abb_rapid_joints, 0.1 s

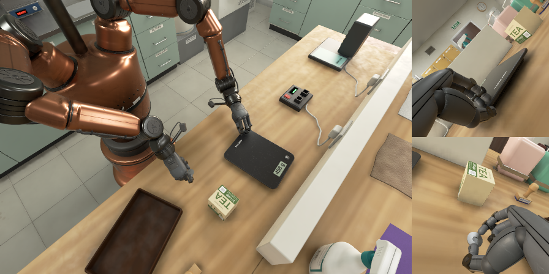R joints 13 74 31 89 47 -45 -44, 617 -22 37, 17 35 -92, 90 -44 0, 10, tips 15 22 90, 15 53 92, 6 37 56, -9 35 50. L joints 21 70 -11 82 -55 -55 12, 634 245 23, 55 -24 -80, -73 33 -60, 9, tips 13 -26 104, 18 -47 105, 3 -49 105, -11 -45 102. Torso joints 237. Camera 857 -185 692, -39 39 -83, 72 69 -1
T_ROB_R: MoveAbsJ [13.3,73.6,30.7,89.3,47.1,-44.6,-43.5], vmax, fine, tool0;
T_ROB_R: g_MoveTo 10.5;
T_ROB_R: Set_thumb [14.7,21.9,90.4];
T_ROB_R: Set_index [14.7,53.1,91.5];
T_ROB_R: Set_middle [5.5,36.7,56.0];
T_ROB_R: Set_ring [-8.5,34.9,49.7];
T_ROB_L: MoveAbsJ [21.1,70.1,-11.2,81.8,-55.4,-55.3,12.2], vmax, fine, tool0;
T_ROB_L: g_MoveTo 9.2;
T_ROB_L: Set_thumb [12.8,-26.2,104.4];
T_ROB_L: Set_index [18.0,-46.8,104.7];
T_ROB_L: Set_middle [3.2,-49.1,104.8];
T_ROB_L: Set_ring [-10.7,-44.9,102.1];
Set_torso [236.7];

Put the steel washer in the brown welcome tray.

T_ROB_R: MoveAbsJ [17.4,67.9,29.6,91.4,48.8,-39.5,-46.4], vmax, fine, tool0;
T_ROB_R: g_MoveTo 6.7;
T_ROB_R: Set_thumb [14.4,23.4,89.6];
T_ROB_R: Set_index [14.8,49.4,90.6];
T_ROB_R: Set_middle [5.6,36.8,56.3];
T_ROB_R: Set_ring [-8.5,35.0,49.8];
T_ROB_L: MoveAbsJ [21.1,70.3,-11.2,81.6,-55.5,-55.1,12.3], vmax, fine, tool0;
T_ROB_L: g_MoveTo 0.0;
T_ROB_L: Set_thumb [12.8,-33.2,102.5];
T_ROB_L: Set_index [17.9,-43.1,103.7];
T_ROB_L: Set_middle [3.2,-46.5,103.9];
T_ROB_L: Set_ring [-10.5,-44.9,102.4];
